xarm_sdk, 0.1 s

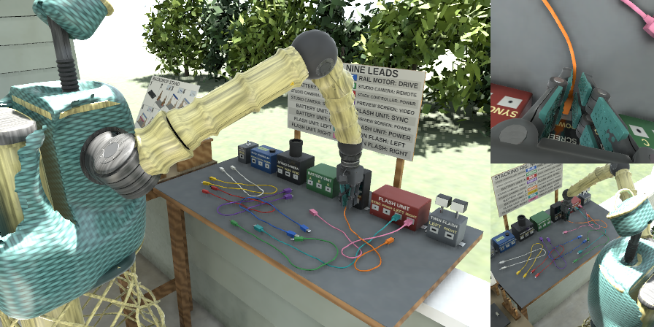R 822 -392 50, 9 0 -100, 5 100 0, 12. Base. Camera -338 -1051 739, 64 67 -38, 71 -70 -2
arm.set_servo_cartesian([822.1, -391.7, 50.0, 179.9, 5.1, 177.1])
arm.set_gripper_position(92)
base.move(0.0, 0.0, 0.0)

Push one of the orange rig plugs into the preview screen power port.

arm.set_servo_cartesian([829.7, -392.5, 49.6, 179.9, 5.5, 177.0])
arm.set_gripper_position(0)
base.move(0.1, 0.0, 0.0)
